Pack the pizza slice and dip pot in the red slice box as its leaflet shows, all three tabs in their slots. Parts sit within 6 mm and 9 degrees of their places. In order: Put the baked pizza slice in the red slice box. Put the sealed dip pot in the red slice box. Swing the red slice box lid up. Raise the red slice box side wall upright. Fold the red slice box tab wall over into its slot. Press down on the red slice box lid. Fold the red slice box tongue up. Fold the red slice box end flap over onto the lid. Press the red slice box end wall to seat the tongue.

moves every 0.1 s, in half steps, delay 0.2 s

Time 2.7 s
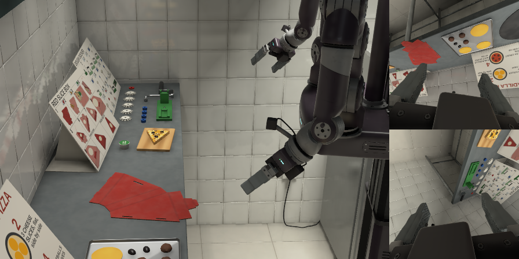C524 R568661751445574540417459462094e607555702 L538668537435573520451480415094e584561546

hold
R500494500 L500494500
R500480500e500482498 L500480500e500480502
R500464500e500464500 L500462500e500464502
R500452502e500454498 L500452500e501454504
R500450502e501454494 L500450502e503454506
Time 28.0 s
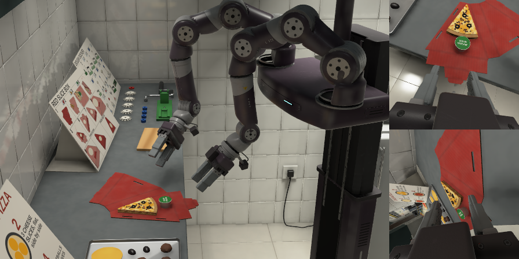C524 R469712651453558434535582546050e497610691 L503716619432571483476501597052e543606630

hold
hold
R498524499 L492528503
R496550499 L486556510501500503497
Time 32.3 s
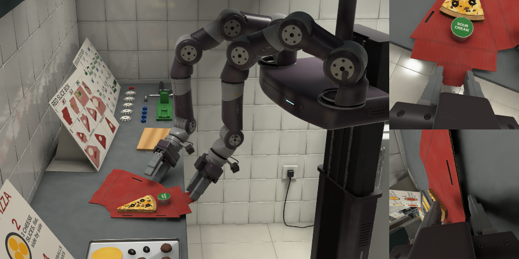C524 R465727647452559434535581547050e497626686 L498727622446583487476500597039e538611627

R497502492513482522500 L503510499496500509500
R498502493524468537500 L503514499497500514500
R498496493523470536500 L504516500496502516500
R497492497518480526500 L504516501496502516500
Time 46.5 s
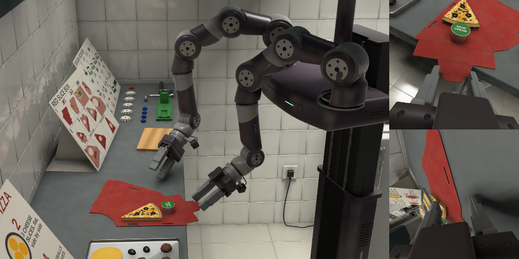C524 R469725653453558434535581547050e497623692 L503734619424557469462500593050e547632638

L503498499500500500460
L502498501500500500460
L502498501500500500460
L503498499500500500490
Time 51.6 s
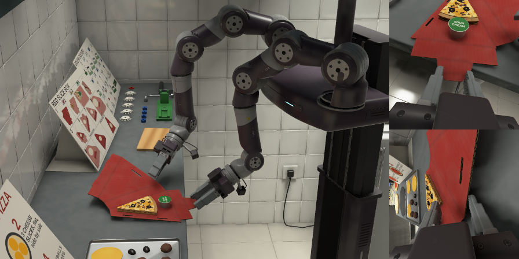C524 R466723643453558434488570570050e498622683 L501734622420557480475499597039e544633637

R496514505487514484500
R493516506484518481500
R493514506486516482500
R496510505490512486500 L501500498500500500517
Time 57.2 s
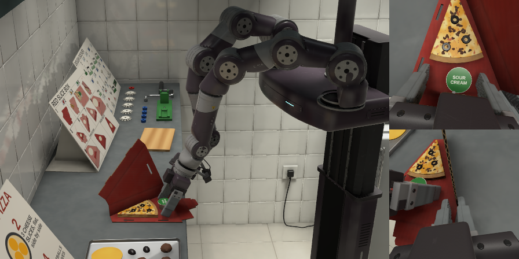C524 R477731634439562451438502579010e508627662 L476732612454588492484500599085e528617612

hold
L504498500
L507476494
L511450489496504500497
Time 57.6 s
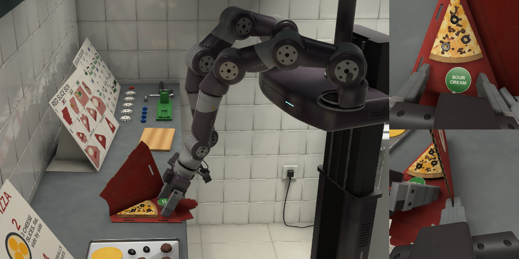C524 R476731634440562450436500577002e508627662 L476732612454588492484500599085e528617612

L514436490480522501500
R506500502 L519438494465542502495
R506500502502502501500 L520446497456552503500
R507498505502504501500 L518452498452554503497
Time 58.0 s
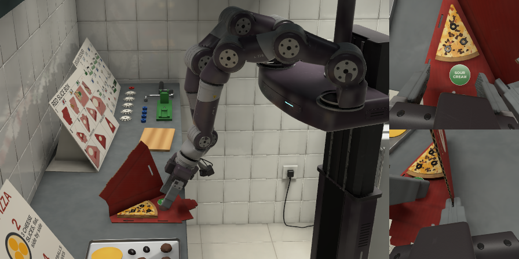C524 R476731634440562450436501577002e507627662 L478722610452587489495510599078e528608613

R507498505502504501500 L513454501452554503500
R507500505502504501500 L510452502452556503497
R507500505502506501500 L506452507454556504500
R509498505500506500500 L502450511452556503500
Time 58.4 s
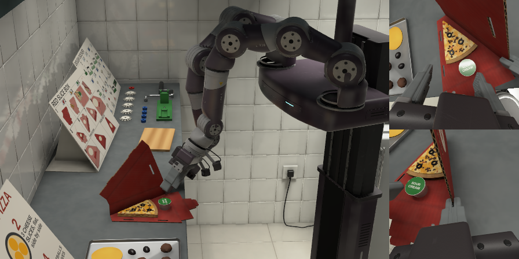C524 R477731635439562452438500578002e508627662 L481712610444581481533542585072e529599617

R507498505500504500500 L498448516452554503500
R505498504502502501500 L494444521454554504500
R504500501502502501500 L491446524454554504500
L486444525454556504500
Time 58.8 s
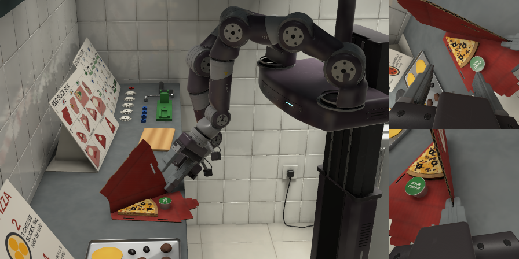C524 R478731636437562454441500581002e509627661 L481701613435573479559566545072e532592621

L482442530454556504500
L482444532454554504500
L482444532454554502500
L476446529456554503500
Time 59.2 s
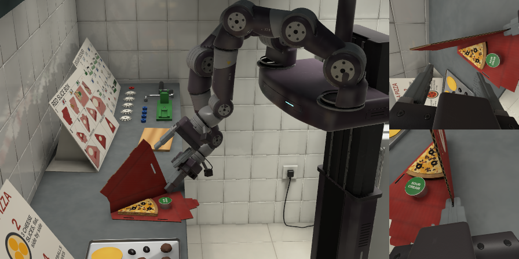C524 R478731636437562454442500581002e509627661 L478691618426566484567575500072e535585624

L458462525463546503500
L446476518471534502500
L467488509485518501500
L491494501
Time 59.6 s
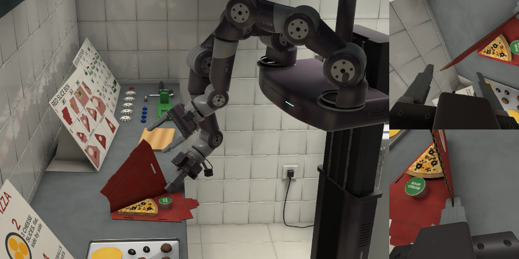C524 R478731636437562454442500581002e509627660 L470680626421560493555566449072e537579623

hold
hold
hold
hold
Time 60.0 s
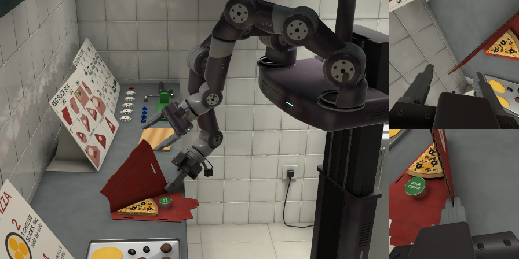C524 R478731636437562454442500581002e509627660 L467679626420560495552564443072e536579622

L504500500
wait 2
L500500500
L485510499
L474520494499500502476
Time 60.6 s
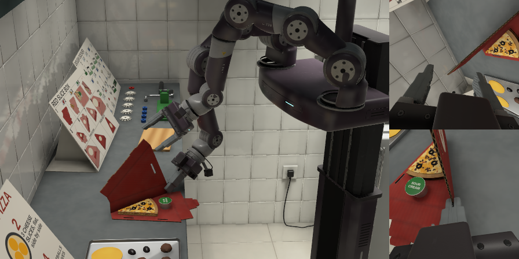C524 R478731636437562454441500581002e509627660 L467679626420560495552564444072e536580622

L478520490499496504500
L493512485496492505471
L516506470489488511500
L535506453485482516488
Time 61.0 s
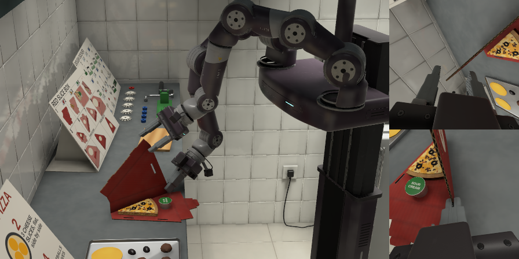C524 R478731636437562454442500581002e509627660 L463683626420559494552564444048e533584622

L544510442483478517500
L546518441480476518491
L545524444481478516493
L539526453486482514495
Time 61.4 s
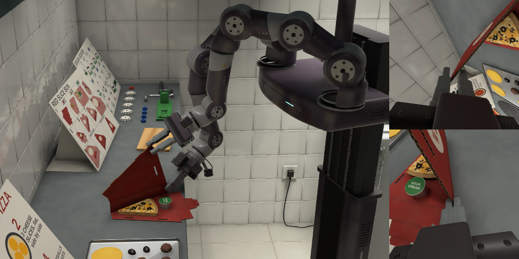C524 R478731636436562454441500581002e509627660 L468685617416549478552564444017e533589624

L526518471492488510491
R502498501
hold
L503500497502496501500
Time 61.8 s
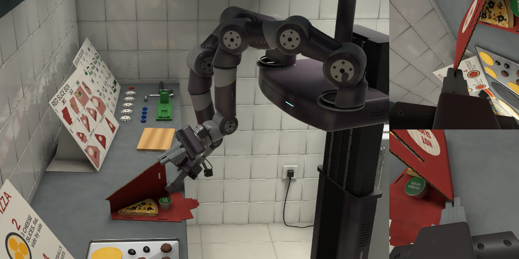C524 R478731636436562454441500581002e509627660 L475689607415539464553564444003e532599627

L507504492517488506500
L511510487531478514500
L515514484539474517500
L514516486539474515500
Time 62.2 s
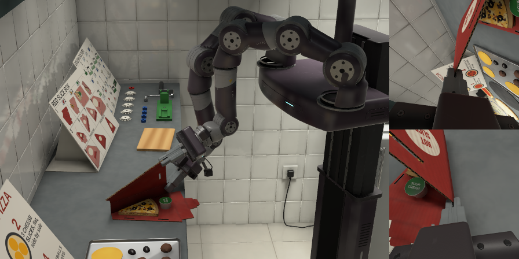C524 R478731636437562454441500581002e509627661 L476690606416539462554567449002e532600627

L514516486542474514500
L513516488542472514500
L513518488541472511500
L513522488541472511500
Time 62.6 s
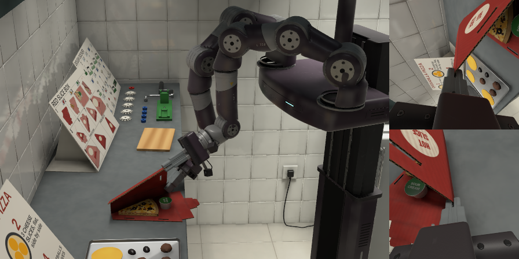C524 R478731636437562454441500581002e509627661 L479694604418541460552583481002e532601626

L513522488541474511500
L512522490541474509500
L512522490542474507500
L512524492543474506500
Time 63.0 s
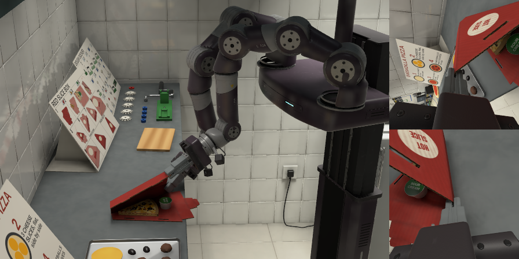C524 R478731636437562454441500581002e509627661 L481698601422547459544588517002e532602624

L512526492543476506500
L512528492544476504500
L511528494544476502500
L510526495544478502500
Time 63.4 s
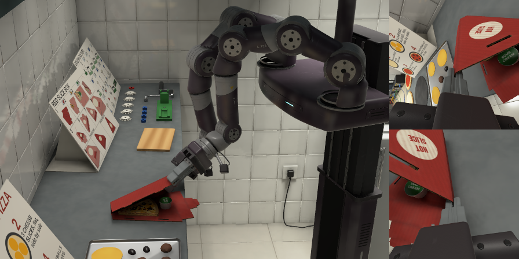C524 R478731636437562454441500581002e509627661 L483703600425554462533580550002e532603621

L510528495545480500500
L510528497546480498500e487502467
L510530497548482499500
L510534497547486501500
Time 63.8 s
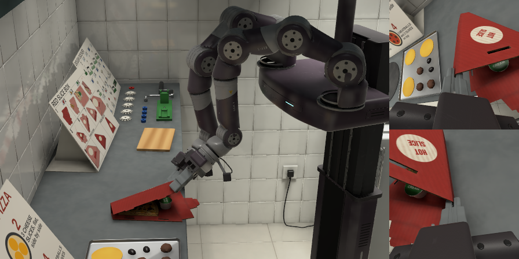C524 R478731636437562454441500581002e509627661 L485709598428563471520559578002e531604615

L510536497547488501500
L507538498549490501500
L505546498545494506500
L505548498539498511500
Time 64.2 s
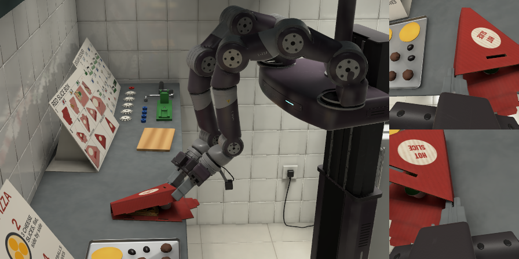C524 R478731636437563454441500581002e509627661 L487716598429569486510530595002e529607606

L504532500526500506500
hold
hold
hold
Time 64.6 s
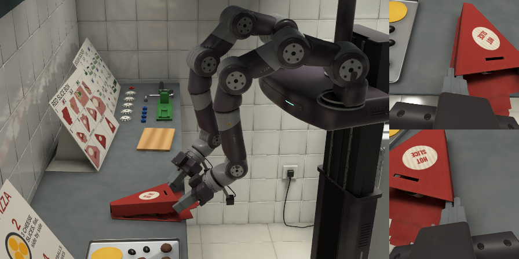C524 R478731636437563455441500581002e509627661 L487724597424564503507504600002e529619596

R503498499 L502510501505500504500
R503498497 L500520500509502510500
L500520500506502511500
L500512500503502508500
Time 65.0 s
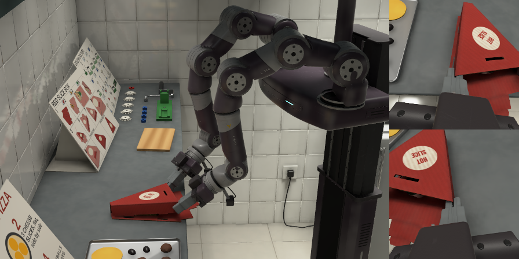C524 R478731636437563455442500581002e509627661 L487725597423563504507501600002e529620595

L500510500502502505500
L499508502500500504500
L499508502498500506500
L499508502498500506500
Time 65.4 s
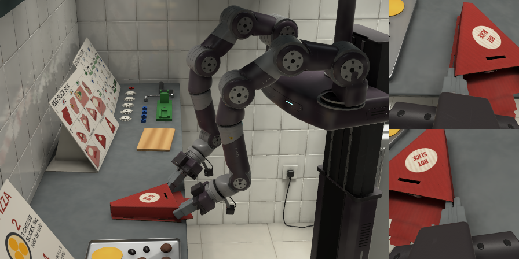C524 R479731636437563455442500581002e509627660 L487729597419558507508499600002e531627593

hold
L500502500
hold
hold
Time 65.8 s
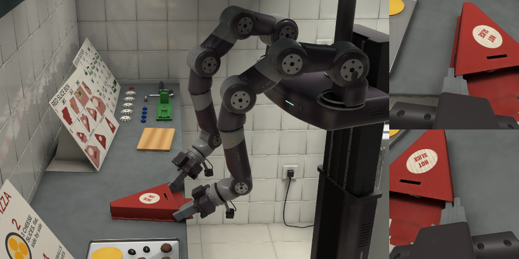C524 R479731636436563455442500581002e509627660 L487731597417555507507499600002e532630593

L500500500497500501512
hold
hold
hold
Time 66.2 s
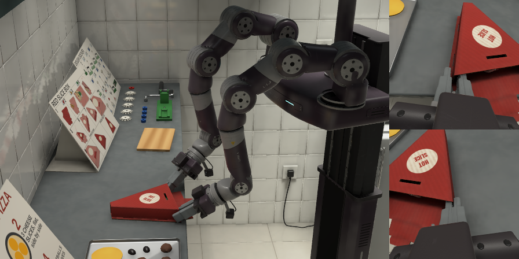C524 R479731636437563455442500581002e509627660 L487731597417555507508500600014e532630593

R503498499499500502512 L511500500
L526500499
R502498501500500500500 L538498502501498498503
R502498501 L542496507500496496500
R507492503 L533492525500488494512
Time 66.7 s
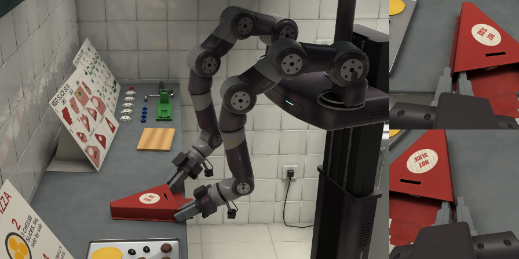C524 R479731636436562454442500581014e509627660 L489731597416555506508500600014e532631593

R519484512 L526488550500480489500
R523470517502490501513 L522484566499474485511
R522458515507472503500 L522482572501470485500
R514454508511454504519 L520484572501470485512
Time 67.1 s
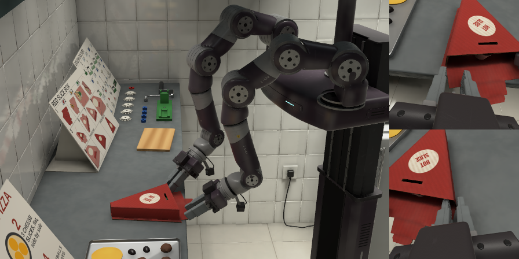C524 R480730636437563455442500581014e509626660 L495730601418558502501499600029e532628604

R509456499516440504500 L520484570499470485500
R505466491518434505513 L518486554501478487500
R502478484518432505500 L511492528
R502490477518432505512 L504498506501496498500
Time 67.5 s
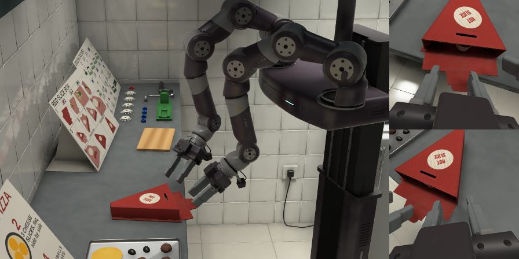C524 R484721638451566443420492560044e505615671 L500727618428568484478500598052e537619630

R502500473518432505500
R502506473518432505510
R502510473518432505500
R501512475518432505511
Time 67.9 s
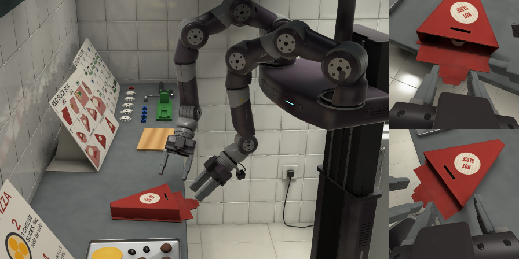C524 R484718634480572434402484512069e501608675 L501726621431570481473500596052e539617635

R500512477518434505500 L503498499
R500510483516448504500
R501504492
R503498497502494501500
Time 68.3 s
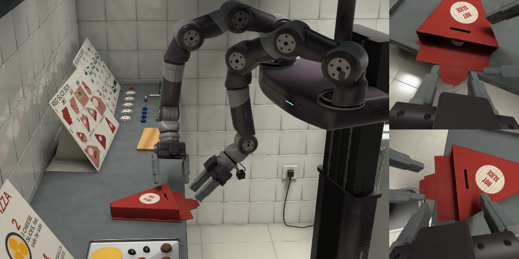C524 R483721629509580441409482462090e497609669 L501726622431570481473500596052e539617635

hold
hold
R503508497501500503500 L502516501
R505516493 L500534500500500500496
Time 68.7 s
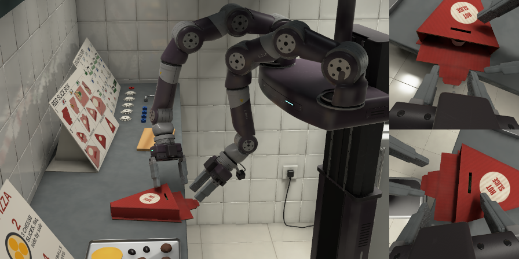C524 R483722628515582445414483451090e497610667 L501726621431570481473500596052e539617635

R504516495501502503500 L498532499
R503512497 L498522499
R503508499 L501512498
R503510499 L503506499500500500486
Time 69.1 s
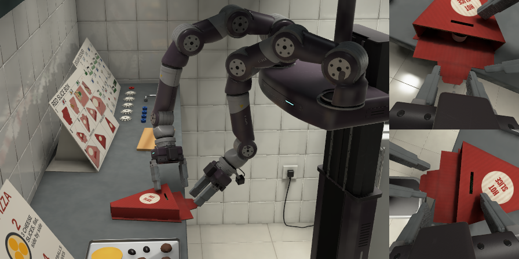C524 R483724627514583446415482451090e497612666 L501731622431570481473500596048e539622635

L500504500
L500502500
hold
L500498500501500498493
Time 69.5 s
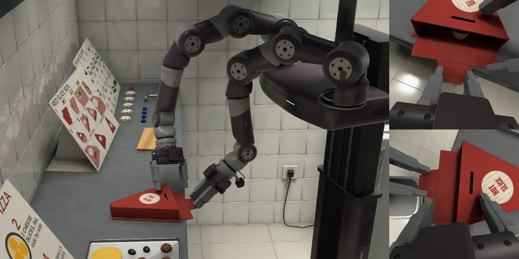C524 R483725627512583445415480452090e497613667 L501733622431570481473500596039e539625634

L500494500501500496500
L500488500503500493504
L496478499506500485500
L493468497506500479500
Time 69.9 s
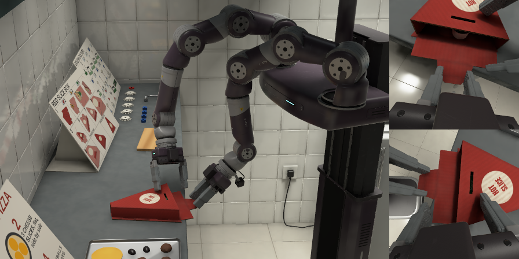C524 R483725627512582445415479452090e497613667 L501733622432571481473500596039e539624634

L487462495507500475500
L481458493509500471500
L475460493509500471500
L469464490508500473500
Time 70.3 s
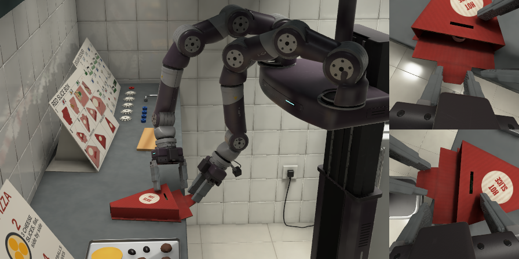C524 R483725627511582444415479452090e497613667 L499727621443581484473500596039e535612630

L468470490507500475500
L467476492507500477500
L472482494505500482500
L478488496504500491513
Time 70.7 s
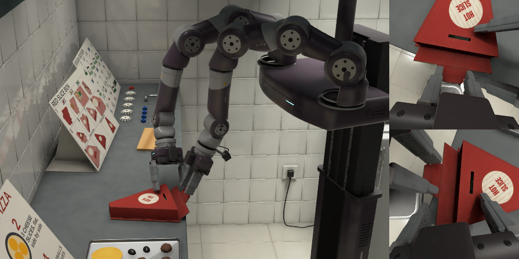C524 R482725627511582445415479452091e497613667 L494720619463592489473500596039e530600621

L485494499503500497500
hold
hold
L504498501499500502496
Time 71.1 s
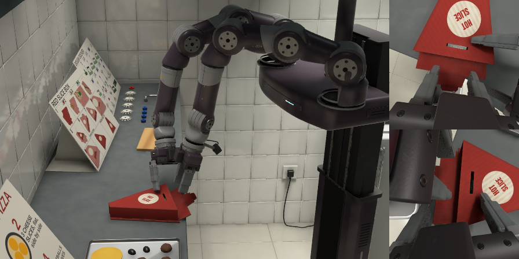C524 R482725627511583445415479452091e497613667 L490718618472596492474500596052e527597618

L518496505497500507500
L534496506494498515486
L545498511490498532500
L550500515488500549486
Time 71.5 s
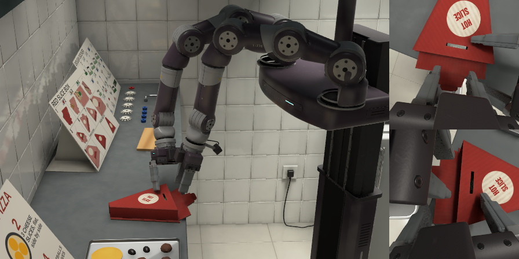C524 R482725627511582445415479452090e497613667 L491718619470595492473500596048e528597619

L551500517487500557500e543554578
L547498516486500553500e538566585
L531498508489500534500e527548557
Le513522522
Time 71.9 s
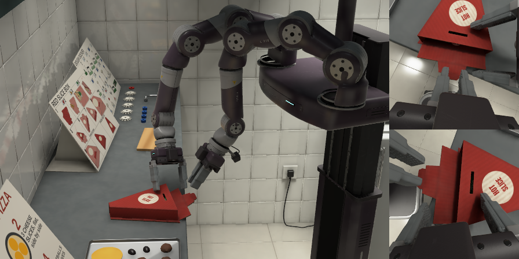C524 R482725627511582445415479452091e497613667 L501718622442580484473499596020e537603631

hold
hold
hold
hold
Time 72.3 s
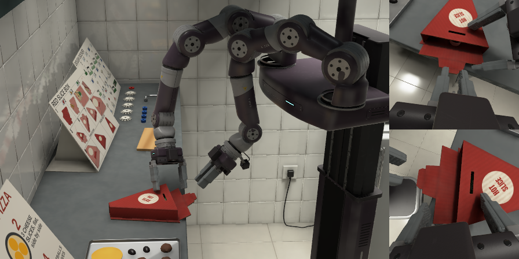C524 R482725627511582445415479452091e497613667 L505718623431570481473500596020e540609638

R510506495505512493500 L510522502500502500480
R512506492506526489500 L516544502
R511506487505530491500 L513554501
R511508487504528495500 L504550500
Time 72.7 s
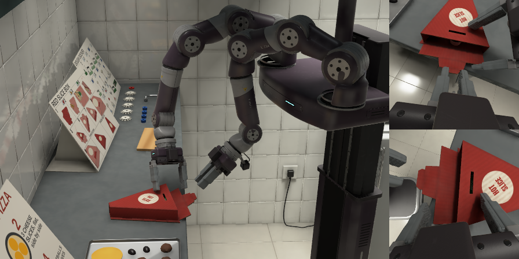C524 R482725626510583445413480455091e498612666 L505720624431570481473500596020e540611639

R510510491501520498503 L497538497
R510510495499512502500 L489522496
L481498495
R509508499 L475478493
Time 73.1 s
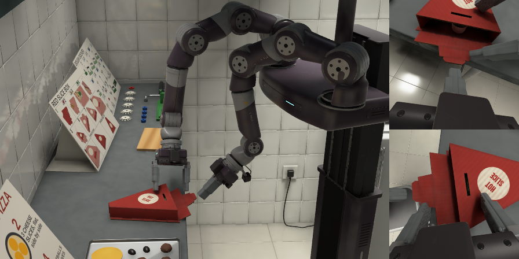C524 R483725624500583444406481471091e500611664 L506729624431570481474500596000e541621639

R509508499501500496500 L475470493
L473468492
L471470493
L475478493
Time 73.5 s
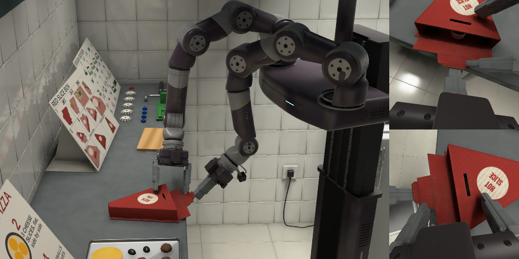C524 R483725624496582443405479475093e501611663 L502728622432570481474500597000e539619635

L479488494
L481496493
L483502494
L487504495
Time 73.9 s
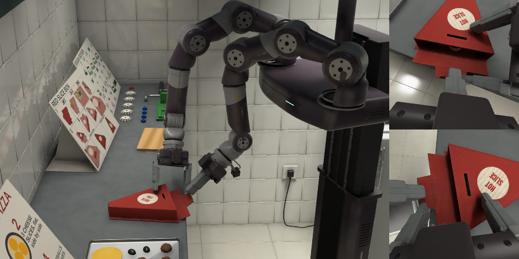C524 R483725624496582443406478475094e501611663 L496724621431570481474500597000e536614633

L493502497
hold
L508490501
R511504500503498493500 L520482503496506500500
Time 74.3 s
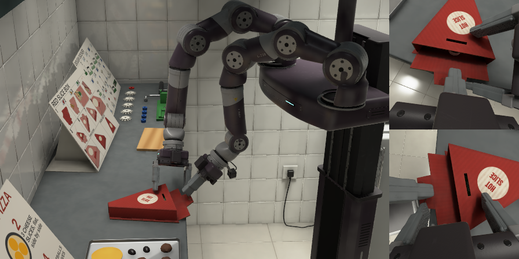C524 R483725624496582443406478475094e501611663 L494724620431570481474500597000e535615631

R511488500506498479500 L530486505478528502500
R508472497508500467486 L537496503457552505500
R492470493507500471500 L540500502447564505500
R476480484506500479468 L541502505445568505500
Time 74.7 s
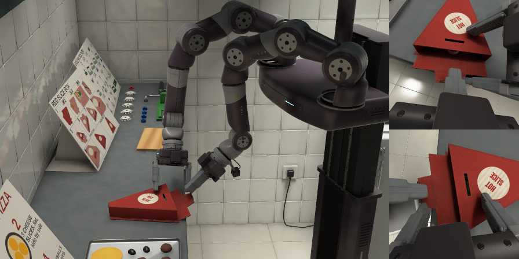C524 R483725624498583444405481474094e500610663 L496722621430569482478503598000e537613633

R460492465 L534508507445568505500
R445500449501498496481 L526514506445566505500
R439504440 L515522506447566505500
R443504442 L504530506447566505500
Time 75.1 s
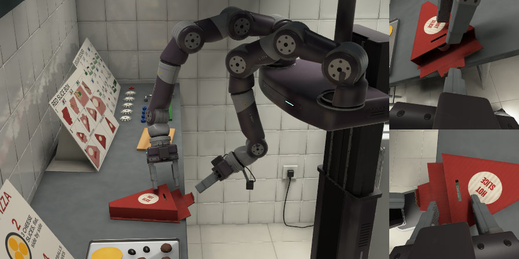C524 R478720620513584448403499475060e497609661 L504723623421561494528545585000e539620633

R465508463 L497534507447568505500
R490512488499502502500 L495532507449562504500
R501510498 L498520506469538503500
R503512499 L501506503489514500500
